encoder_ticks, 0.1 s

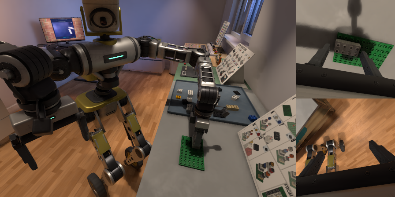R joints -11 116 17 123 114 -80 38, 332 -327 225, 0 0 -100, 0 -100 0, 110. L joints 83 32 -97 88 84 -79 87, 479 133 45, 0 0 -100, 49 -87 0, 75. Torso joints 330. Base. Camera 658 -357 520, -60 61 -51, 71 70 1
1926,3371,2242,3451,3350,1136,2475,110,2991,2408,947,3055,3007,1146,3039,75,330,0,0,2048

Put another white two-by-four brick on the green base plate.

1928,3372,2244,3450,3353,1134,2475,110,3023,2479,939,3136,3023,1136,3046,75,329,0,0,2048
